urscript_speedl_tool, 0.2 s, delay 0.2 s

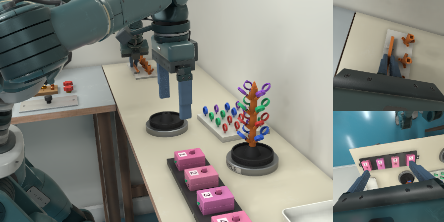R 1 288 769, 0 100 0, -32 0 95, 110. L -164 487 1779, -13 82 56, 97 -1 23, 8. Base. Camera 515, -2 37 93, 100 5 0

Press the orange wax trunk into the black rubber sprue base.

speedl(in_tool([0.000, 0.000, 0.000, 0.00, 0.00, 0.00]), a=5) # right
rq_move(0) # right
speedl(in_tool([0.011, 0.000, -0.017, 0.00, 0.00, 0.00]), a=5) # left
rq_move(255) # left
set_base([0.000, 0.000, 0.00])
